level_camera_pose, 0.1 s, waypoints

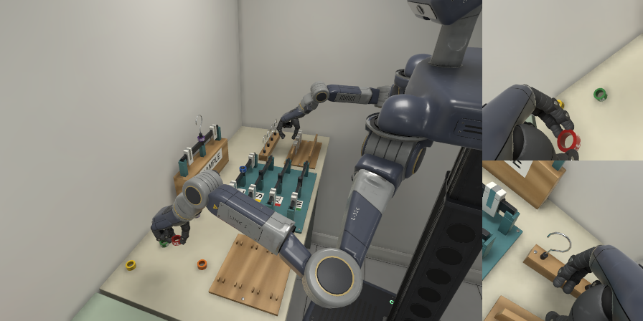R 193 579 1143, 0 100 0, -94 0 35, 30, tips 15 24 124, 24 69 125, 6 69 125, -9 40 66, -21 39 59. L -196 572 542, -1 100 1, 93 1 -36, 20, tips 15 -26 124, 24 -62 125, 6 -62 125, -10 -40 60, -22 -40 54. Base. Camera 698, -2 52 85, 100 3 0
R548645536500600500406500535030t500500500i500500500m500500500r500500500l500500500 L451643385499600501593501464020t500500500i500500500m500500500r500500500l500500500 B500500500

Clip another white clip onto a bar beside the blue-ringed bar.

R558650543500600500406500535029t499500500 L465643399500600500594500465006t502486497i498508498m501506498r500499498l500499498
